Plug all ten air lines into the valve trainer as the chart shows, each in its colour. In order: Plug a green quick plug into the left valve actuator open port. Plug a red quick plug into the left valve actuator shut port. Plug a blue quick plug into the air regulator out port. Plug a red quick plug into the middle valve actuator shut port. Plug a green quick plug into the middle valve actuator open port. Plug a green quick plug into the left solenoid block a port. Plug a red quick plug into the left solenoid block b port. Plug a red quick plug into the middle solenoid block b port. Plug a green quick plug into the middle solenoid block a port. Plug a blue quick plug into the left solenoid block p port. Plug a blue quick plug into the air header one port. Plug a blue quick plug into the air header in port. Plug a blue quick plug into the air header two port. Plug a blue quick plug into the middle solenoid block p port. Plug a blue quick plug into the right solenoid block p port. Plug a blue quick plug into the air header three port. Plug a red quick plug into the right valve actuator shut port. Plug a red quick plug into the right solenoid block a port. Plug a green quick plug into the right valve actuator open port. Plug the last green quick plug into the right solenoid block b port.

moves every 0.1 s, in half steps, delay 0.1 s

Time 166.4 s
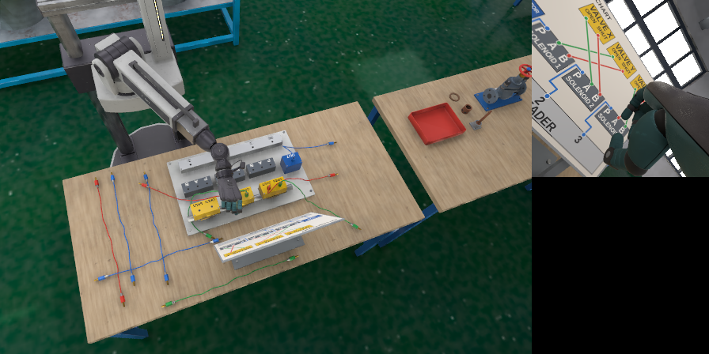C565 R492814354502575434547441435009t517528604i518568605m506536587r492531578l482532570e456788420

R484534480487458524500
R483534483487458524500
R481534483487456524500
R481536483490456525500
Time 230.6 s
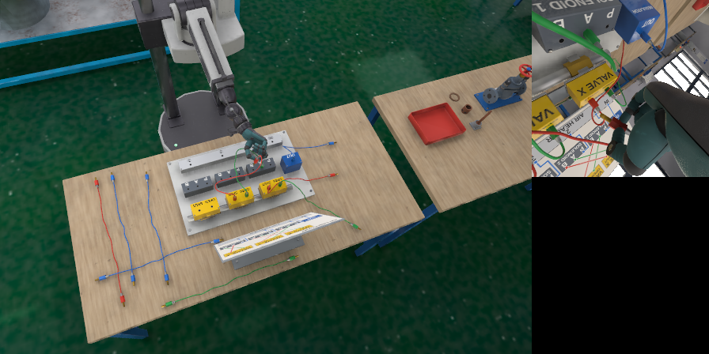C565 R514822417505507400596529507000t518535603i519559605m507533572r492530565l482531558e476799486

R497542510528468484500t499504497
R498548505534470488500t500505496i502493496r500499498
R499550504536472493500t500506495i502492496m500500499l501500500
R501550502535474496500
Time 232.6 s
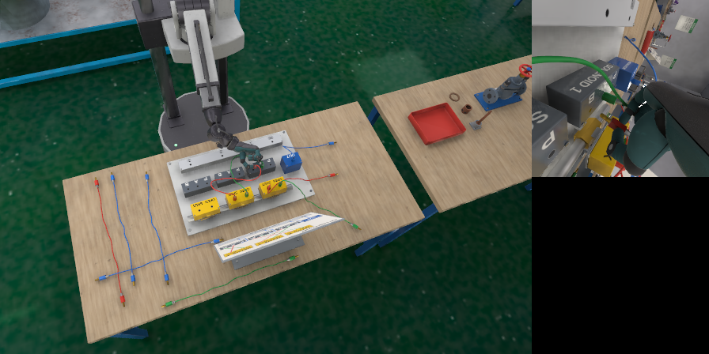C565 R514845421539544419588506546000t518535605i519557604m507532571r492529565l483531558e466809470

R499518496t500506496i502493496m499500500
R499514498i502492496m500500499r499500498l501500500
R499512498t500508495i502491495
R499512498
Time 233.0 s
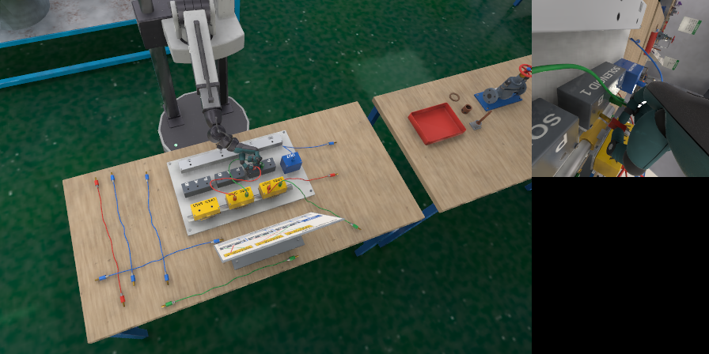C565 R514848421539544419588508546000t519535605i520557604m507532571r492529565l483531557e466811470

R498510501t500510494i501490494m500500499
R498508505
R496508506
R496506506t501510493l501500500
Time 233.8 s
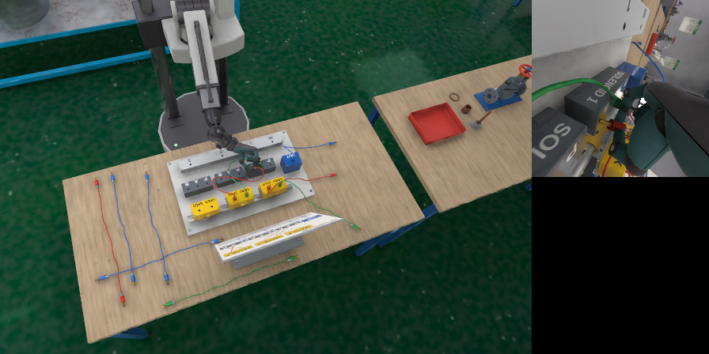C565 R513850423538544419588508546000t516536606i525556604m507532570r492529564l483531557e466812471

hold
R499496498
R499490498
R500484500t502509494i496492495
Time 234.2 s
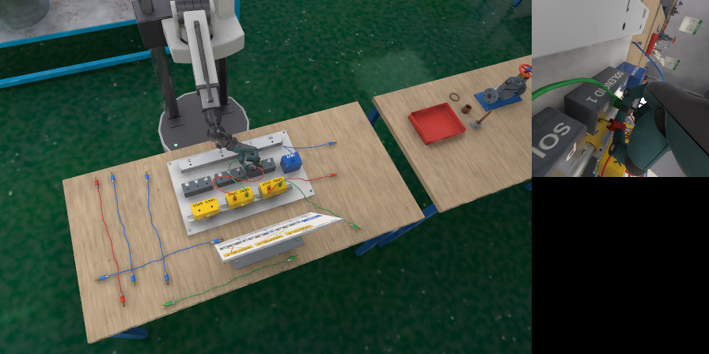C565 R513849423538544419588509546000t517536606i525556604m507532570r492529564l483531557e466811471

R500482500t501506496i495495497r500500498
R499482498t501505496r500500499
R499484498m500500501l501500502
R499490498m500500502
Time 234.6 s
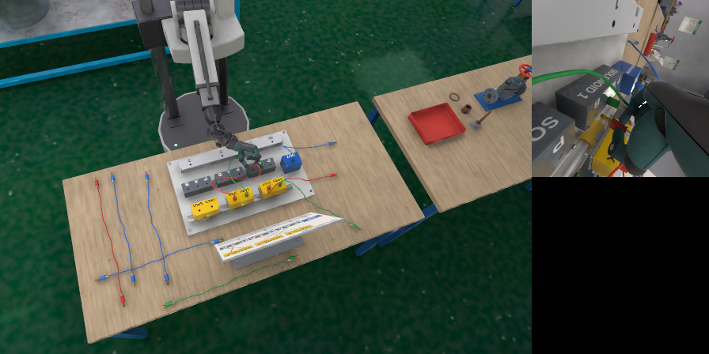C565 R513846423538544419588508546000t517536606i519557604m507532570r492529564l483531557e465808472

hold
hold
hold
R502504495501500497500
R505508490
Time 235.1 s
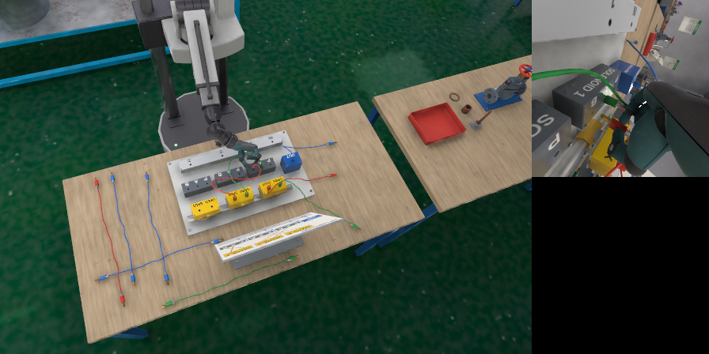C565 R513845423539544419588508546000t517535606i519557604m507532572r492529564l483531557e466808471

R507510489501500497500
R505512490501500497500
R502512493501500497500
R501512496
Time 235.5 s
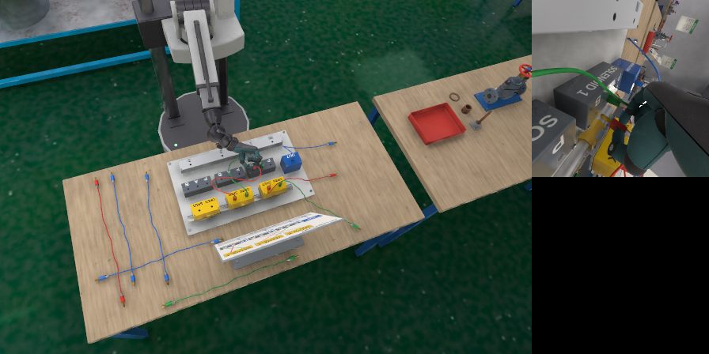C565 R514847421540544419588506546000t517535606i519557604m507532572r492529564l483531557e466811469

R501512497r499500500
R501510497t501507496i502493496r499500499
R498508501t501508495i502492495m500500499l501500500
R496506506t501509494i502491494r500500498
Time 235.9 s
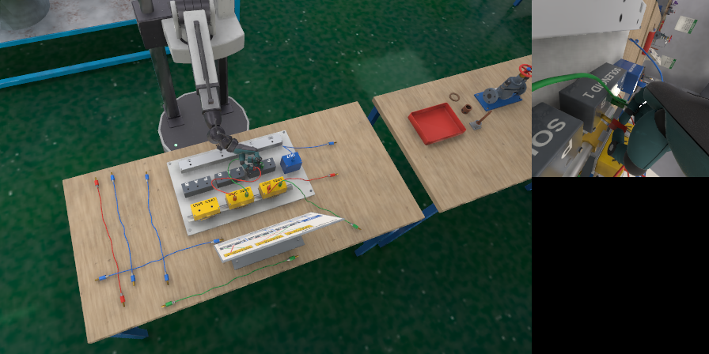C565 R514849421540544419588505547000t518535606i520557604m507532572r492529565l483531558e466812469

R495506508i501490494
R495506508t501510493i501489493m500500499
R496506506
R497506503
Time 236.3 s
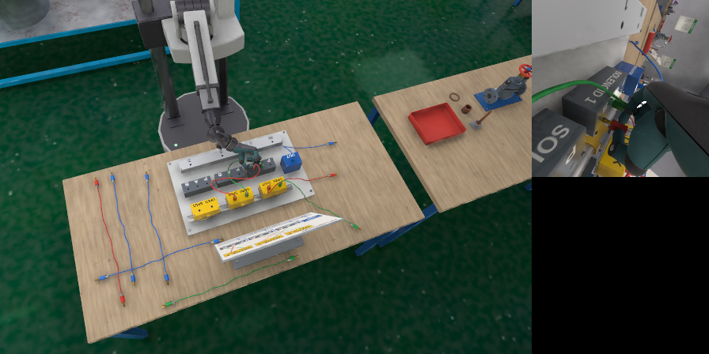C565 R514850423540544419588505546000t517535606i523558605m507532570r492529564l483531557e465813471

hold
hold
hold
R496510495t503515489i499485489m500500501
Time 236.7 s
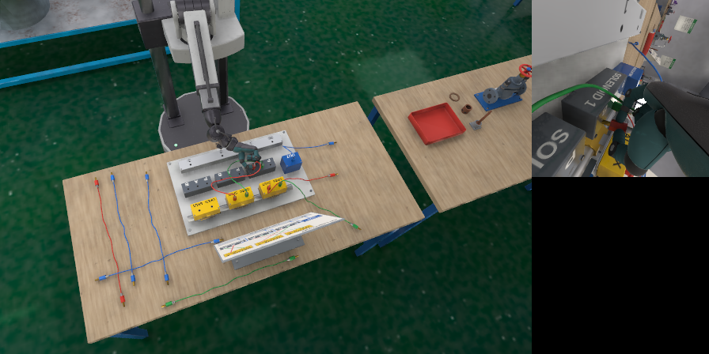C565 R514850424540544419588505546000t516535606i524558605m507532570r492529564l483531557e465813472

R496514495t503520486i499481485
R496514495i501481485m500501500
R499514496t505520485m500500499
R499514496
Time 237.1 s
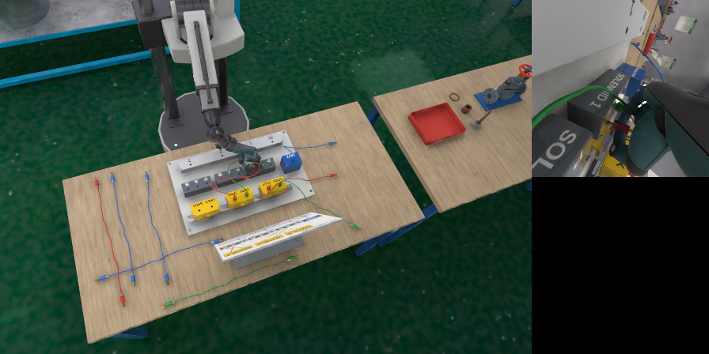C565 R513852423540544419588505546000t515536606i519557604m507533571r492529564l483531557e465815471

R499512496
R501514496
R501516496
hold
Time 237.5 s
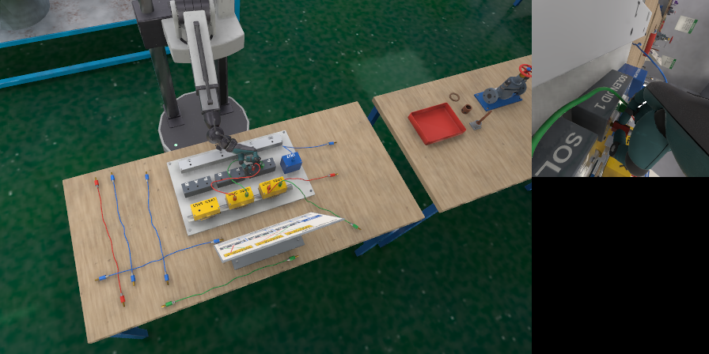C565 R513854424540544419588505546000t515536606i519557604m507532570r492529564l483531557e465816471

hold
R501500497
R501492497
R501490497
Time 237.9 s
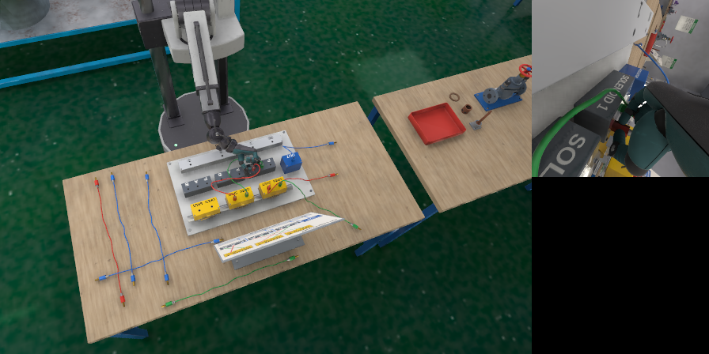C565 R513854423539544419588506546000t517535606i519557604m507532570r492529564l483531557e465816471

R499490498t503519486i504483487
Rt502521484i504481486
hold
hold
Rt502521485i504482486l500501500
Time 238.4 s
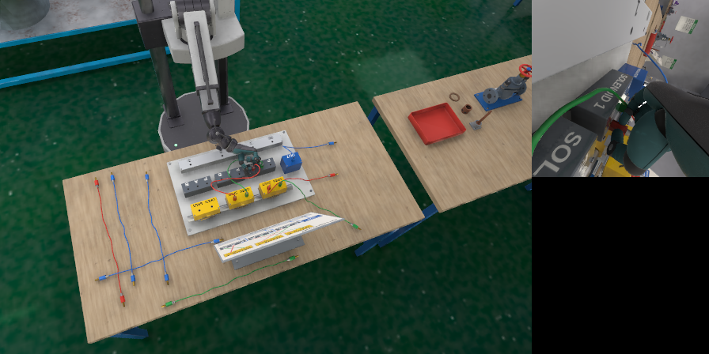C565 R513853423540544419588506546000t518535607i519556604m507532570r492529564l483531557e465815471

Rt501516488i503488491m500500503r500500502l500500502
Rt500504495i500500498m500501506r499501506l500500505
Rt499495498i499510501m499503513r499500509l500501509
Rt498492499i498511502m499502509r499502510l500501507
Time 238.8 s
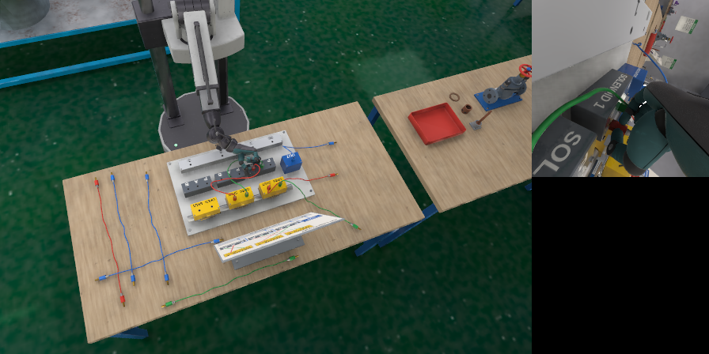C565 R513852423540544419588506546000t519535605i519559603m507533576r492529570l482531562e465815471

Rt498491501i498511503
Rt500496500i499508502m500501503r500501503l500501502
Rt500500499i499505501m500501503r500501502l500501505
Rm500501503
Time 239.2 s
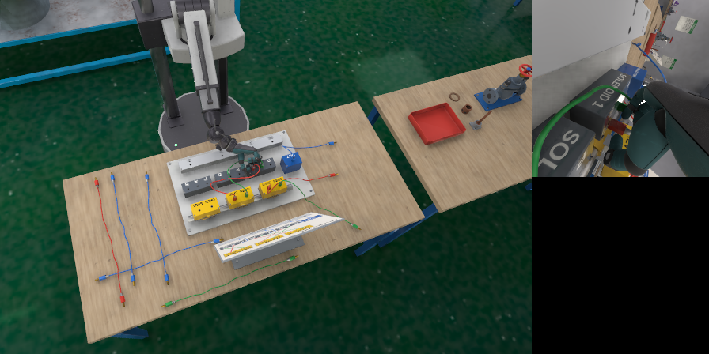C565 R513852423540544419588506546011t517527605i517570606m506535583r491531577l482532567e465815471

R498498505t500501499m500501503
R492492513i500499500
R487486522m500501502
R484480527i500498500
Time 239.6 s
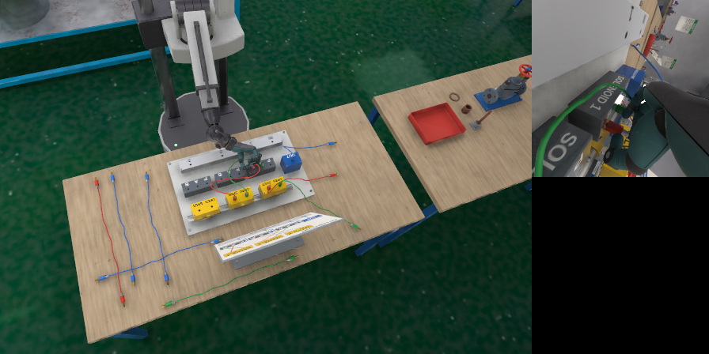C565 R512851426540544419588506546011t517528604i517571606m506536586r491532578l482532570e464813474

R484470531i500497499
R484466531
R490476519
Ri500499500
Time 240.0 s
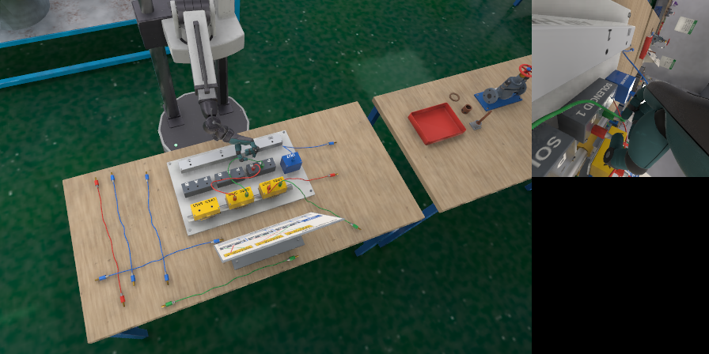C565 R509845432539544419588506546009t517528604i517568605m506536587r491532578l482532570e461808481

hold
hold
R503504490
R508508480
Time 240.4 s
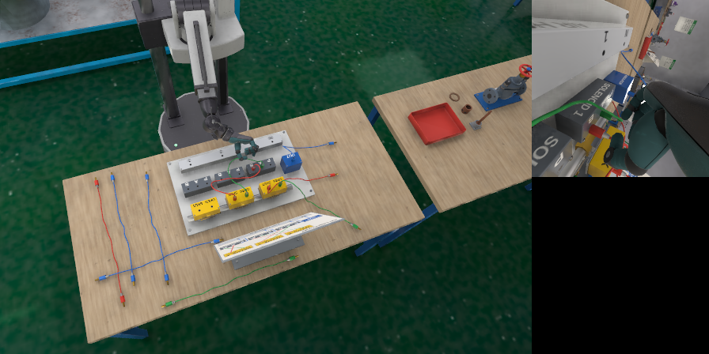C565 R509845432539544419588506546009t517528604i517568605m506536587r491532578l482532570e461808480

R509512473
R509512473
R510510475
R510510475
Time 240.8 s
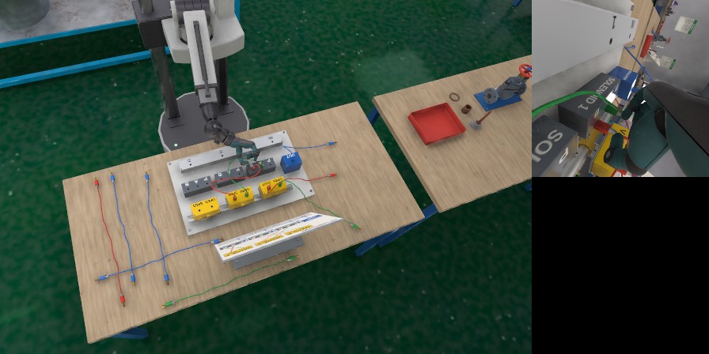C565 R511847426540544419588506546009t517528604i517568605m506536587r491532578l482532570e463810475

R510510475
R509510478
R505506485
hold
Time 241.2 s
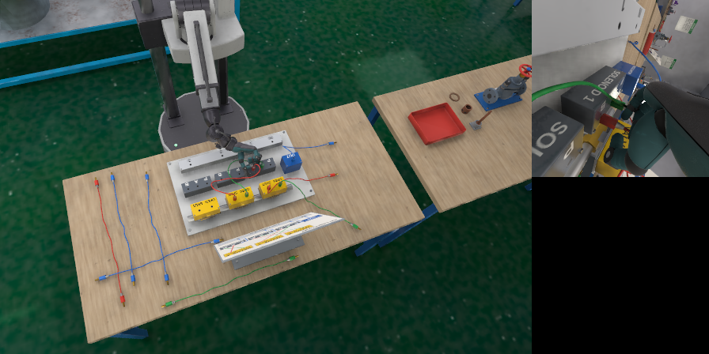C565 R513849422540544419588506546009t517528604i518567605m506536587r491532578l482532570e465812471

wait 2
Rt500503500i500497500
Rt500504500i500495499
Rt500504500i501495499
Rt500503500i501495499
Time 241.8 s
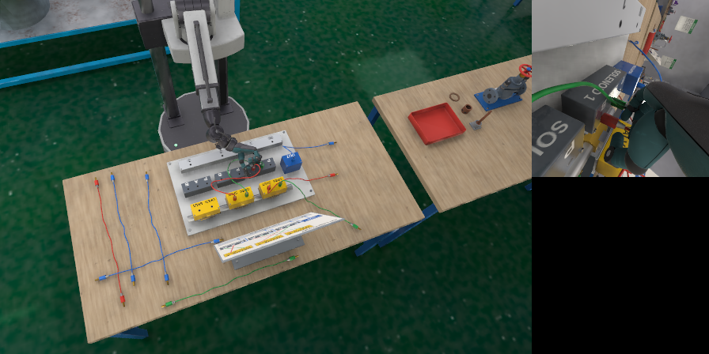C565 R513849422540544419588506546005t517531604i518564605m506536587r491532578l482532570e465812471

Ri500496499
Rt500502500i500496500
Rt500502500i500496500
Rt500503500i501496499
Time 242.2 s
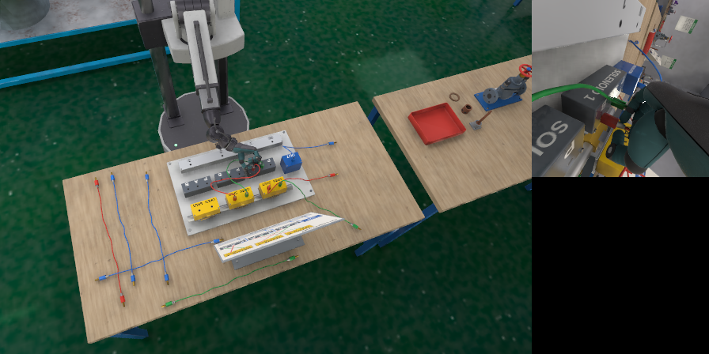C565 R513849422540544419588506546000t517534604i519560604m506536587r491532578l482532570e465812471

Rt500504500i500501500
Rt500504500
hold
Rt500503500
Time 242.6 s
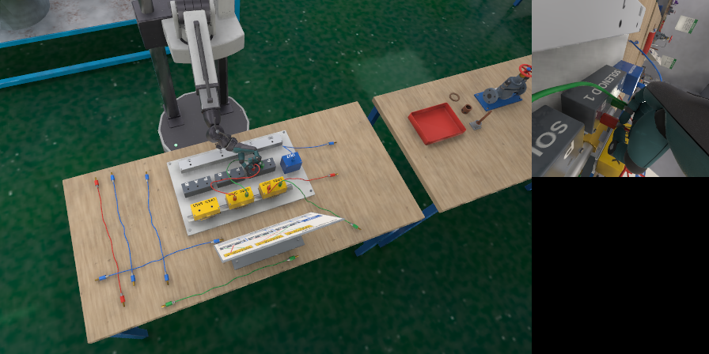C565 R513849422539544419588506546000t517538604i519560604m506537587r491532578l482532570e465812471

hold
Rt500499499i500499499
Rt501501498i501496498m500499498r500499498l501500500
Ri501495498m500498496r500499496l501499496
Rt501502498m500498496
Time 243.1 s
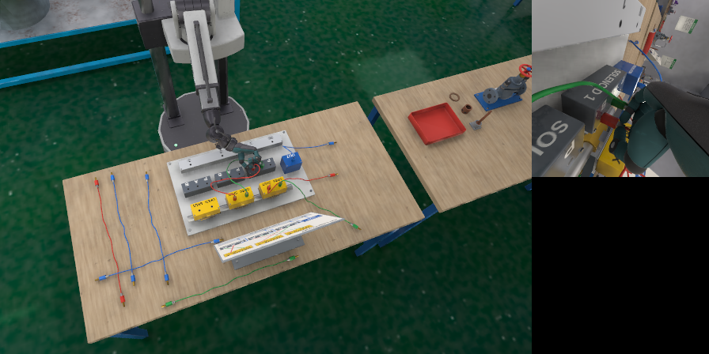C565 R513849422540544419588506546000t518539603i519559603m506536586r491531578l482532569e465812471

Rt500503498m500498496r500499496l501499496
Ri500496498m500498496r500499496l501499496
Rm500498496r500499496l501500496
Rt500504499i501496498m500499496r500499496l501500496
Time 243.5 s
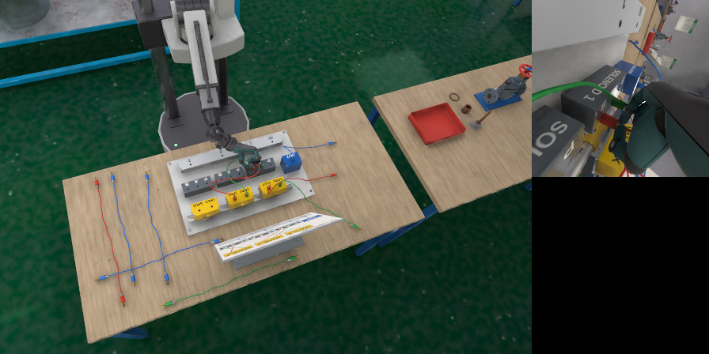C565 R513849422540544419588506546000t518539603i519558604m506534581r491530573l483531564e465812471

Rm500499496r500499496l501500497
R499502498m500499496r500499496l501500497
R499508498m500499496r500499496l500500497
R499510496t501504498i501495497m500499496r500500496
R499514496t501505497i501494497r500500496
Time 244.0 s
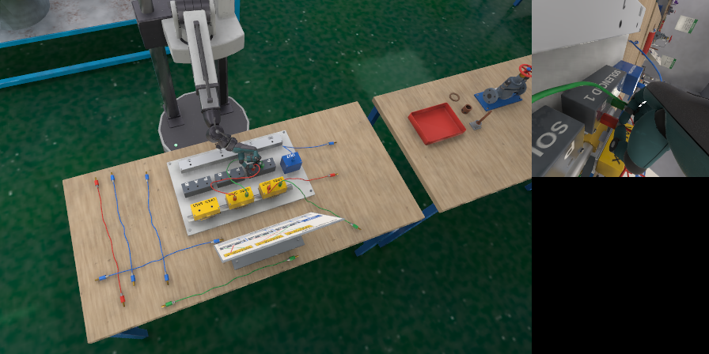C565 R513849422540544419588505546000t517540603i519558604m507532575r492529568l483531558e465812471

R499514496i501493496m500500497
Rt501506496r500500497
R501508496t502507496i502491495m500501498r500500497
R501502496
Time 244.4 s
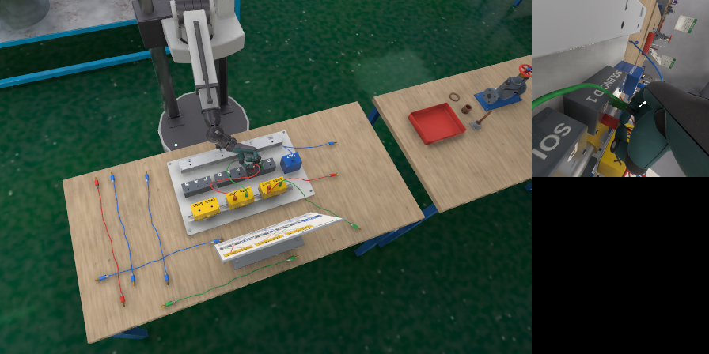C565 R513850422540544419588505546000t516540603i519558604m507532571r492529565l483531557e465813470

R499498496t502508496l501500500
R499494496m500500499
hold
hold
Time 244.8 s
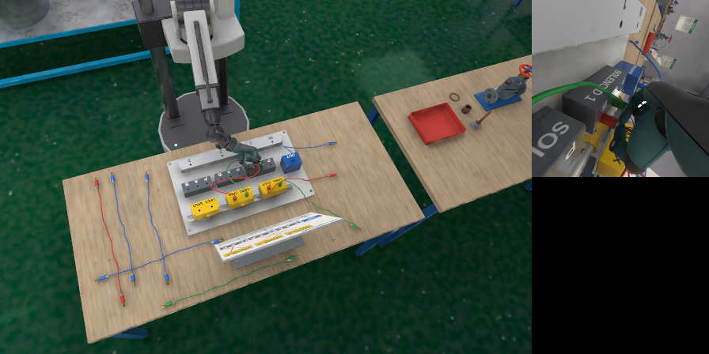C565 R513849422539544419588506546000t518540603i520557603m507532570r492529564l483531556e465812470

R499498498
hold
Rt500505497i500494497
Rt500504497i500496497m500500501r500501500l500500502
Rt500498500i500500499m500501507r500501504l500501505
Rt499493500i499506501m500503513r500501506l500501511
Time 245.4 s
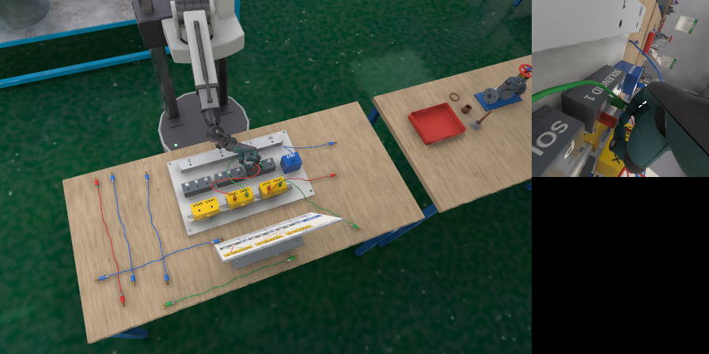C565 R513849422539544419588506546000t518540604i519557603m507532570r492529565l483531557e465812471

Rt499492500i499508502m500502510r499502511l500501508
Rt500492501i499508503l500500505
Rt500496501i499505502m500501503r499501506l500500502
Ri499503501m500501503l499501505
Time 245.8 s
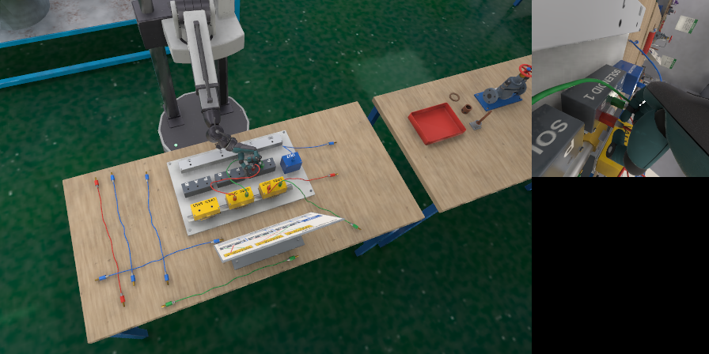C565 R513849422539544419588506546003t518532604i518565605m507534581r491531576l483531566e465812470

Rm500501503
R499498503m499501503
R495494508m499501503
R492490518
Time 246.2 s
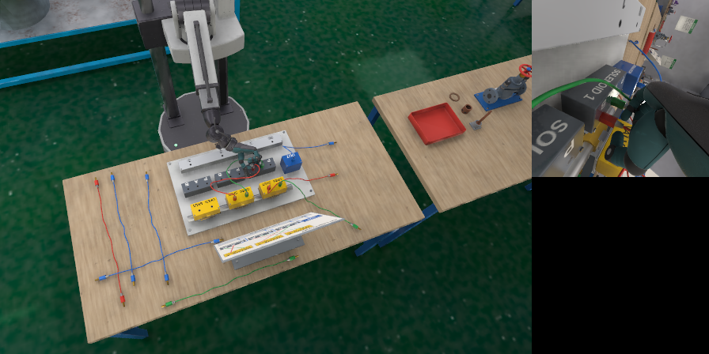C565 R513848423540544419588506546005t518531604i518566605m506536585r491531579l482532570e465811471

R486484526i500499500
R483474530i500498499
R482466532
R485470524
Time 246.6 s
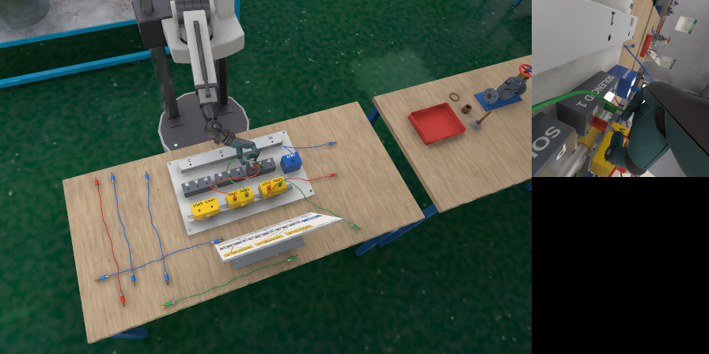C565 R510844428539544419588506546005t518531604i518566605m506536587r491531579l482532570e462806478

R493484511i500499500
hold
hold
hold
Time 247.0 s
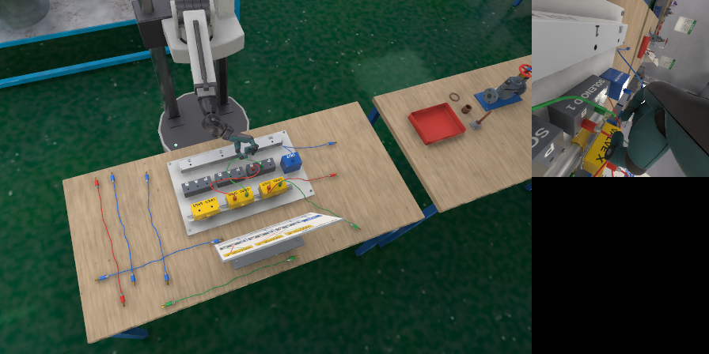C565 R509841431539544419588506546005t518531604i518565605m506536587r491531579l482532570e461805480

R503484501499504496500t500497499i500503500
R509464501499508492500
R529446492503514484500t500497500
R553436483506520475500
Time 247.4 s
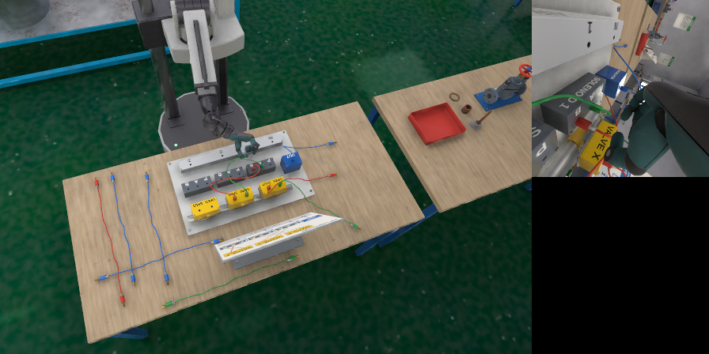C565 R510836431538542418590502543008t517529604i518567605m506536587r491531579l482532570e463801482

R572436482511526466500
R580438486516528462500
R581446490520526461500
R578452493522526460500
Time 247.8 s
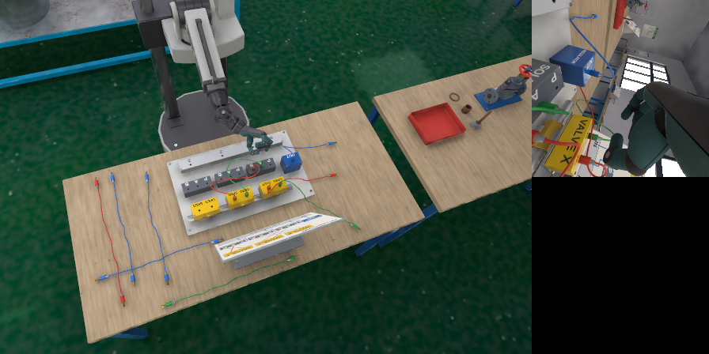C565 R525823428532542415594477524010t518528604i518568605m506536587r491531579l482532570e476796484

R578462491526524461500
R577470485530524464500
R578478480532522465500
R576484481532522465500
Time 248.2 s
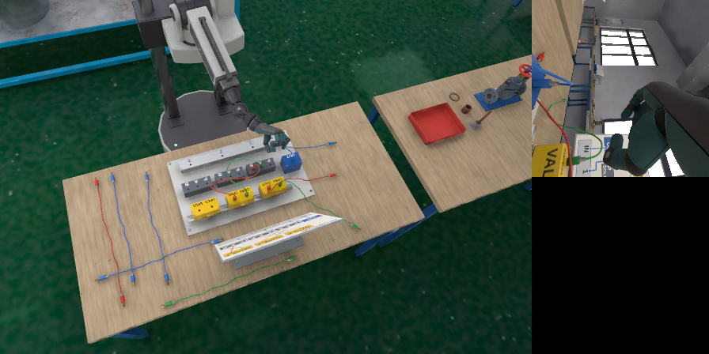C565 R541815425529551419587451500010t518528604i518568605m506536587r491531579l482532570e491794484

R575488484535520466500
R573492484536518470500
R571496485539518471500
R569502486541518472500
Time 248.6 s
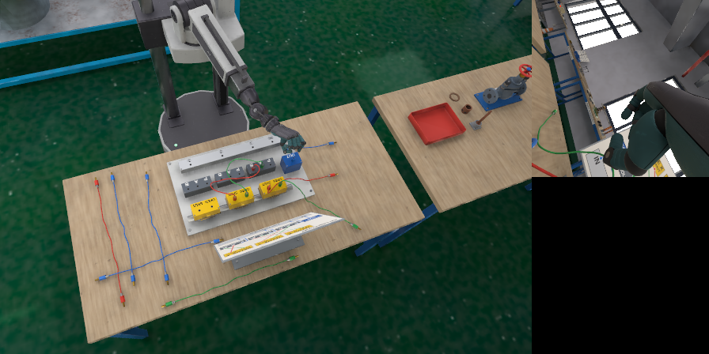C565 R557814422531563429572436474010t518528604i518568605m506536587r491531579l482532570e507792482

R568506488541518472500
R564508490540518475500
R561516493543516478500
R560522495546516479500
